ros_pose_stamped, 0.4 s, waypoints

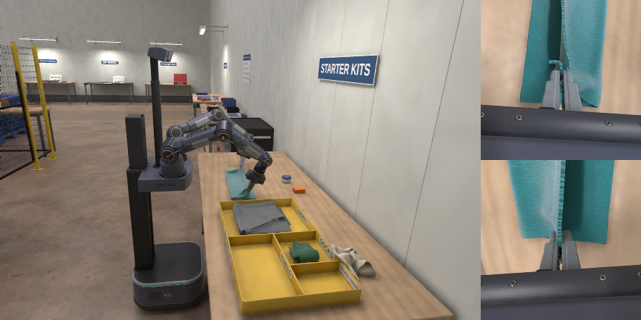R 511 -232 879, -39 18 -90, 92 0 -39, 3. L 539 210 890, -33 -57 -75, -92 0 40, 3. Base. Camera 185 -1875 1594, 16 94 -30, 99 -16 2
right_pose: {position: {x: 0.5114, y: -0.2316, z: 0.8788}, orientation: {x: -0.703, y: -0.677, z: 0.081, w: 0.203}}
right_gripper: {position: 0.0032}
left_pose: {position: {x: 0.5390, y: 0.2103, z: 0.8900}, orientation: {x: 0.704, y: -0.617, z: 0.070, w: 0.345}}
left_gripper: {position: 0.0032}
base: {forward: 0.0000, left: 0.0000, turn_left: 0.000}

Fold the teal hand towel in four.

right_pose: {position: {x: 0.5224, y: -0.2311, z: 0.8656}, orientation: {x: -0.701, y: -0.673, z: 0.096, w: 0.215}}
right_gripper: {position: 0.0000}
left_pose: {position: {x: 0.5509, y: 0.2104, z: 0.8746}, orientation: {x: 0.704, y: -0.611, z: 0.058, w: 0.357}}
left_gripper: {position: 0.0000}
base: {forward: 0.0000, left: -0.0001, turn_left: 0.000}
